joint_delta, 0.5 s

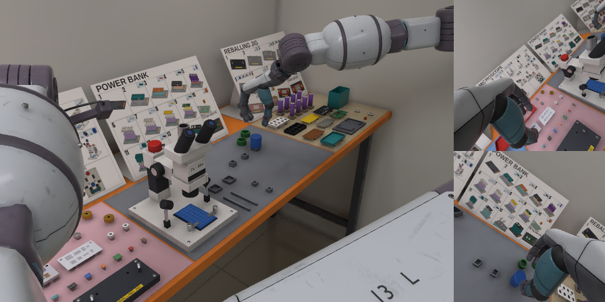R joints 111 55 -91 100 54 -59 56, 825 -269 115, -1 0 -100, 100 1 -1, 47, tips 21 25 153, 30 92 154, 6 92 154. L joints 97 75 -64 107 79 -60 12, 726 419 225, 0 0 -100, -94 33 0, 42, tips 21 -27 153, 30 -89 155, 6 -89 154. Torso joints 407. Base. Camera 129 645 608, 59 -66 -47, -75 -66 -2

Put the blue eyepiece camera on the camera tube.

R473495496492471522516500t500500500i500499500 L500500500500500499500501t500500500 B500500500
